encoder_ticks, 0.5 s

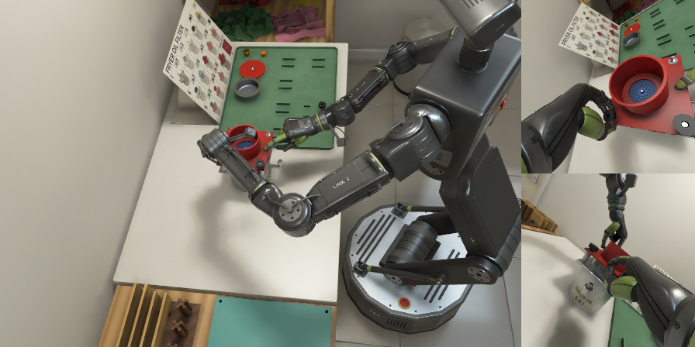R joints 48 7 -88 92 -15 -40 71, 443 211 875, 39 43 -82, 56 60 58, 0, tips 33 78 94, 29 110 121, 6 40 64, -10 38 58, -22 38 55. L joints 53 60 -51 81 84 -59 -20, 554 368 926, -1 0 -100, -85 52 1, 18, tips 17 -31 123, 24 -64 125, 6 -66 124, -9 -40 59, -21 -40 54. Torso joints 447. Base. Camera -161 921 2087, 41 -40 -82, -79 -61 -9
2599,2126,1051,3095,1874,1593,2856,0,33,78,94,29,110,121,6,40,64,-10,38,58,-22,38,55,2654,2732,1472,2970,3003,1380,1815,18,17,-31,123,24,-64,125,6,-66,124,-9,-40,59,-21,-40,54,447,0,0,2048

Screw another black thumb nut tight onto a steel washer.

2601,2126,1047,3094,1882,1591,2852,0,34,78,94,29,99,125,6,40,64,-10,38,59,-22,38,54,2653,2733,1472,2974,2991,1382,1839,23,17,-29,123,24,-66,125,6,-66,124,-9,-40,61,-21,-40,55,447,0,0,2048
